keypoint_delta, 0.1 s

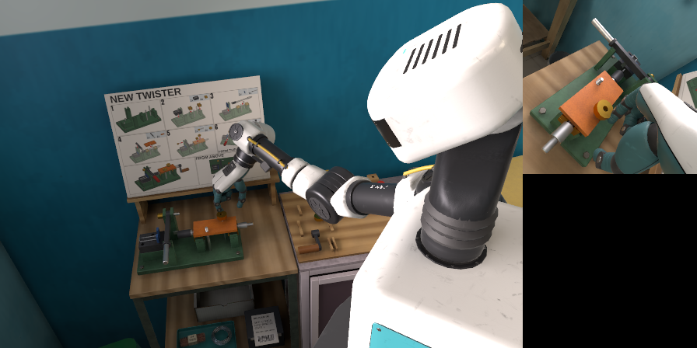R -141 798 946, -1 100 0, -92 0 -38, 23, tips 15 22 124, 14 75 126, 6 43 74, -10 40 66, -21 39 60. Base. Camera 911, -4 59 81, 100 7 0

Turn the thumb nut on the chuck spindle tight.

R511501492497500498506501501t500501500i502490499m500500500r500500500l500500499 B500500500
